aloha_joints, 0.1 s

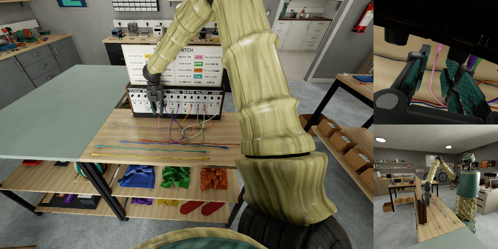R joints 136 21 6 93 -32 -43 53, 812 -367 98, 6 -4 -100, -64 -77 0, 28. Torso joints 625. Base. Head -37 40. Camera 119 -53 622, 61 -46 -65, -60 -80 0
[2.382, 0.364, 0.111, 1.632, -0.564, -0.751, 0.927, 0.25, 0.625, 0.000, 0.000, 0.000, -0.645, 0.705]

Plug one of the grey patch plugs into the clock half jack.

[2.405, 0.371, 0.156, 1.619, -0.573, -0.812, 0.873, 0.25, 0.625, 0.000, 0.000, 0.001, -0.645, 0.705]
